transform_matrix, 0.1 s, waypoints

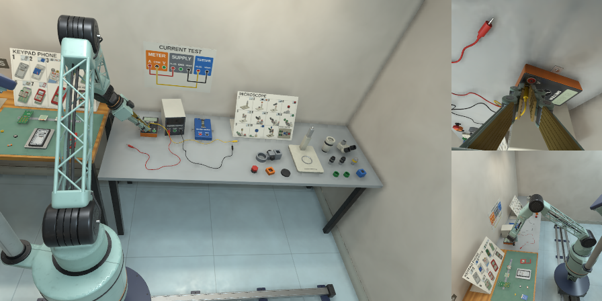R 864 33 785, 29 -53 -79, 89 45 3, 11. Base. Camera -419 -396 1940, 73 -5 -69, 10 -98 17
matrix: -0.341 0.893 0.293 0.864 0.717 0.449 -0.534 0.033 -0.608 0.028 -0.793 0.785; gripper: 0.011
base: 0.000 0.000 0.000

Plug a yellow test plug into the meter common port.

matrix: -0.351 0.892 0.286 0.864 0.724 0.452 -0.522 0.033 -0.594 0.024 -0.804 0.781; gripper: 0.000
